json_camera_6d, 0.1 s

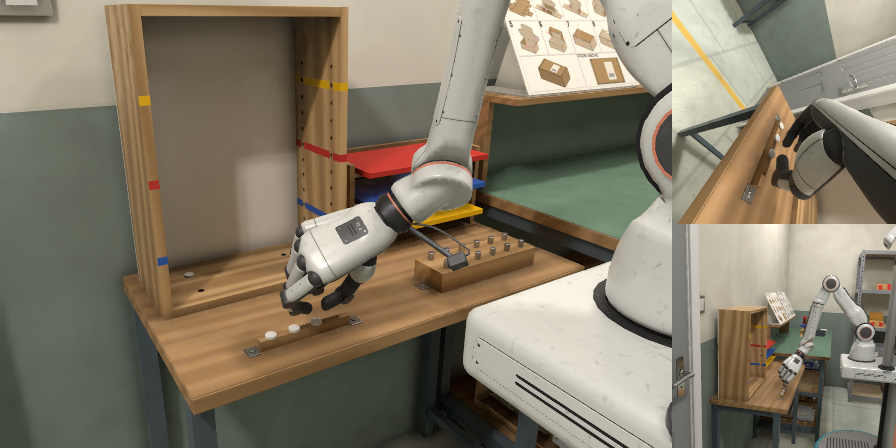R -35 135 897, -33 68 66, -85 10 -52, 5, tips 24 47 155, 25 87 157, 9 61 105, -14 57 94, -31 56 84. Base. Camera 480, 0 -94 -35
{"arm": {"position": [-0.035, 0.135, 0.897], "rotation": [0.419, 0.726, -0.546, -0.848, 0.097, -0.522], "gripper": 0.005, "thumb": [0.024, 0.047, 0.155], "index": [0.025, 0.087, 0.157], "middle": [0.009, 0.061, 0.105], "ring": [-0.014, 0.057, 0.094], "little": [-0.031, 0.056, 0.084]}, "base": [0.000, 0.000, 0.000]}

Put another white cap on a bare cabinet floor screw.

{"arm": {"position": [-0.036, 0.141, 0.899], "rotation": [0.422, 0.723, -0.546, -0.847, 0.100, -0.522], "gripper": 0.005, "thumb": [0.024, 0.047, 0.155], "index": [0.025, 0.086, 0.157], "middle": [0.009, 0.062, 0.105], "ring": [-0.014, 0.057, 0.094], "little": [-0.030, 0.056, 0.084]}, "base": [0.000, 0.000, 0.000]}
